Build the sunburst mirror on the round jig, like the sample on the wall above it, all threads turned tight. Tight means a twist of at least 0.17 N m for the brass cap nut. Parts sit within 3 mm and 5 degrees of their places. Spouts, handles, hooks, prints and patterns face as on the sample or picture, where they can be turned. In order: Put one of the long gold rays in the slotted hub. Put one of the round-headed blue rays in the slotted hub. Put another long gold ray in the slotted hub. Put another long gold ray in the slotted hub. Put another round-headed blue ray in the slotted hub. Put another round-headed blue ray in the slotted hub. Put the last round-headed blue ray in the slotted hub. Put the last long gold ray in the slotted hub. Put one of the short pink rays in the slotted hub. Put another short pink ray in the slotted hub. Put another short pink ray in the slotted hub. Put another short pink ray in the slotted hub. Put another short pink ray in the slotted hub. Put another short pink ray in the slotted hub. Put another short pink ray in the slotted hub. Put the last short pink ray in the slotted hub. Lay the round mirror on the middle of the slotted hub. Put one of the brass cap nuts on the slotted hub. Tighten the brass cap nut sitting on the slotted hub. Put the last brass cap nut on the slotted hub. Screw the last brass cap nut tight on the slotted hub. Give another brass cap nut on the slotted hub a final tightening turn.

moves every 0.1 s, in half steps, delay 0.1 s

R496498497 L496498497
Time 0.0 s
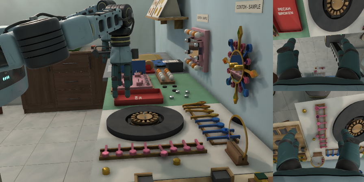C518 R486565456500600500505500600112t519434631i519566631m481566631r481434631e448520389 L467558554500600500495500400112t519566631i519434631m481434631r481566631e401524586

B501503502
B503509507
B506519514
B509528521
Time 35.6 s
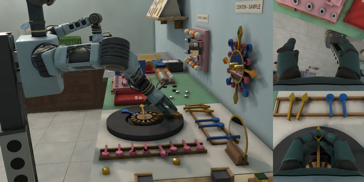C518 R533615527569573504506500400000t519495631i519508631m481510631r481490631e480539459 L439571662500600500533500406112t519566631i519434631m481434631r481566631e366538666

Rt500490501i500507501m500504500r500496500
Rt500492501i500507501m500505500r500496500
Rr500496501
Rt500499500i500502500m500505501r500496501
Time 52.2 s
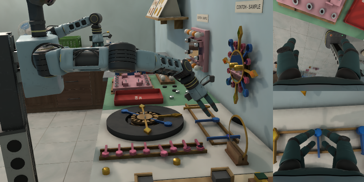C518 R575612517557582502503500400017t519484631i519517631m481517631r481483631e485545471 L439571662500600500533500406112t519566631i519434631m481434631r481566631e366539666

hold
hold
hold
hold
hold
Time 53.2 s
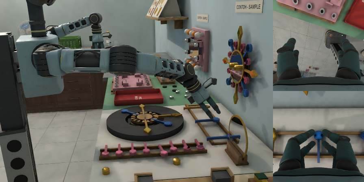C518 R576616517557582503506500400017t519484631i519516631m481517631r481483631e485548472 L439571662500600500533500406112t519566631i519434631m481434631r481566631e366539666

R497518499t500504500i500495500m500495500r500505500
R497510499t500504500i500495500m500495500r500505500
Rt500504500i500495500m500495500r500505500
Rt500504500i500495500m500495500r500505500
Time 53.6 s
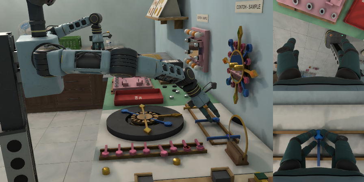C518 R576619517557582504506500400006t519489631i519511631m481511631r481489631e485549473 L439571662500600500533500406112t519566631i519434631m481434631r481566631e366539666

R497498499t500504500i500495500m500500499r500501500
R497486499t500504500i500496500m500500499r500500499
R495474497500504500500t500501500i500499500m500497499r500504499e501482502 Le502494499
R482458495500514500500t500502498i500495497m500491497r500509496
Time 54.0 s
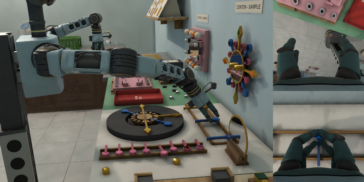C518 R576618517557582503506500400000t519493631i519507632m481512631r481489632e485548473 L439571662500600500533500406112t519566631i519434631m481434631r481566631e366538666

R462448493500528500500t500502498i500495497r500508497
R436442489500548500500t500505497i500490495m500487495r500513495
R411442484500568500500t500502500i500497499m500493498r500507498
R386456480500588500500i500497499
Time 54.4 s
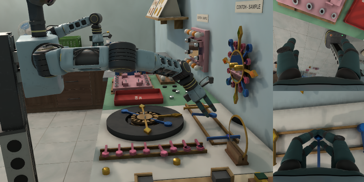C518 R567609516557582491483500401000t519493630i519505630m481510631r481491632e484541469 L439571662500600500533500406112t519566631i519434631m481434631r481566631e366538666

R367474479500604500500
R354490477498612501500t500502499m500493497r500507497
R350496477499616503500e505488530
R348498477499616503500
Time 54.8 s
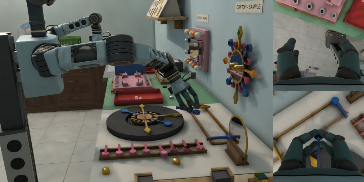C518 R548606512545582465437501423000t519493631i519506631m481510632r481491632e484537471 L439571662500600500533500406112t519566631i519434631m481434631r481566631e366538666

R346498478499618503500
R344498479497618503500
R345500480497618503500e502512499
R345506480499618503500e496498489
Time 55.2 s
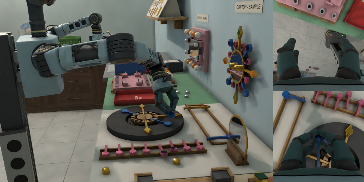C518 R522606508514582445403501478000t519493630i519506631m481510632r481491632e484537472 L439571662500600500533500406112t519566631i519434631m481434631r481566631e366538666

R347514482499616503500e494502475
R357520485499608504500e490508463
R374522486499596504500
R400522490499576504500
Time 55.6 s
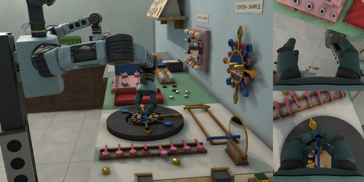C518 R497608506479583448408501539000t519493630i519506631m481510632r481491632e483538466 L439571662500600500533500406112t519566631i519434631m481434631r481566631e366538666

R424518493499558504500
R453512496501536504500
R474506498501520502500
hold
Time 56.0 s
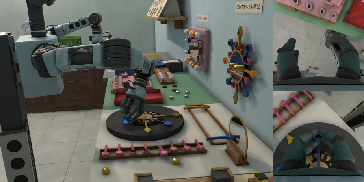C518 R485611505462582457425500566000t519493630i519506631m481510632r481491632e481540461 L439571662500600500533500406112t519566631i519434631m481434631r481566631e366538666

hold
hold
R499500498
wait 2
R497508497500498500500
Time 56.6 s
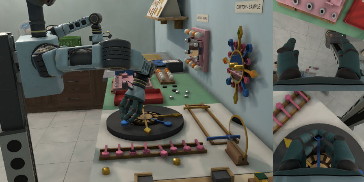C518 R485612505461582458426500567000t519493630i519506631m481510632r481491632e481540461 L439571662500600500533500406112t519566631i519434631m481434631r481566631e366538666

R496516493
R496522493
R498520494500498500500
R499516498
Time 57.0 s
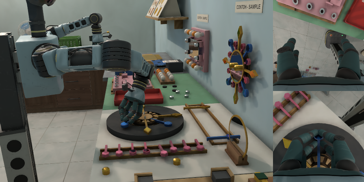C518 R484614504462582457425500567000t519493630i519506631m481510632r481491632e481541461 L439571662500600500533500406112t519566631i519434631m481434631r481566631e366538666

R500512500
Rt500499500i500499499m500496498r500504498
Rt500496500i500505500m500500499r500499499
Rt500493500i500508500m500504499r500496499
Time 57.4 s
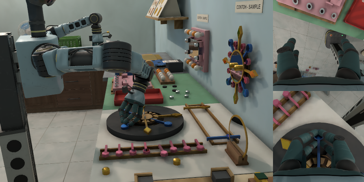C518 R484615505462582457425500566000t519492631i519506631m481510631r481490632e481542461 L439571662500600500533500406112t519566631i519434631m481434631r481566631e366538666

Ri500508501m500504500r500495500
Rm500505500r500495500
Ri500503500r500495501
R497498499m500505501r500494501
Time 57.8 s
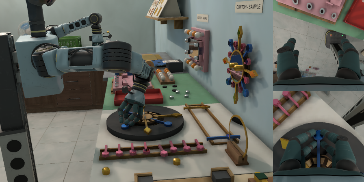C518 R484616505462582457425500566012t519486631i519513631m481512630r481488630e481542462 L439571662500600500533500406112t519566631i519434631m481434631r481566631e366538666

R497494497
R497484497m500504502
R497474497t500498501i500502500m500503501r500497501
R497464499m500501500r500499500
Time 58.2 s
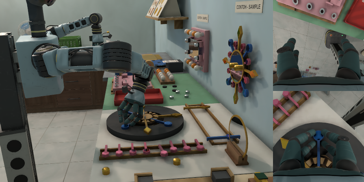C518 R484614505462582457425500566013t519485631i519514631m481517631r481483631e481541461 L439571662500600500533500406112t519566631i519434631m481434631r481566631e366538666

R501462497500498500500r500501500
R517464493499488503500m500499500r500501500
R535472485497472503500
R560482477493452504500
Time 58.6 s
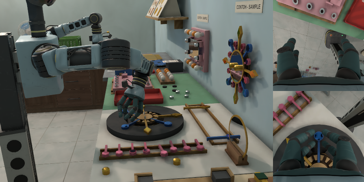C518 R486608504463582455423500564016t519484632i519516631m481517631r481483631e481539461 L439571662500600500533500406112t519566631i519434631m481434631r481566631e366538666

R582492467489432506500
R607496460487414504500e512486538
R624498454484398503500
R635496450481388500500
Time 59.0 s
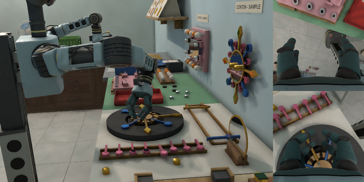C518 R500607499481578440405499530017t519484632i519516631m481516631r481484631e482537466 L439571662500600500533500406112t519566631i519434631m481434631r481566631e366538666

R639498449480384498500
R639498449479382494500
R638498452480382492500e479500446
R636498452484382488500e464524413
